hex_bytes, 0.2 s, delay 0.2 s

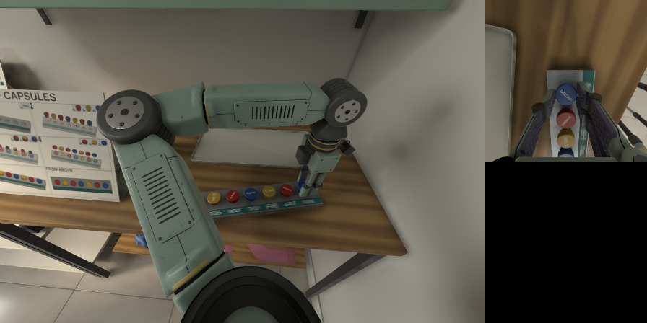R 178 394 308, 0 100 0, 14 0 -99, 35. Base. Head 6 45. Camera 1246, 0 70 71, 100 0 0

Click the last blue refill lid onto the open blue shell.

80780180D800800800FFD800800800800800
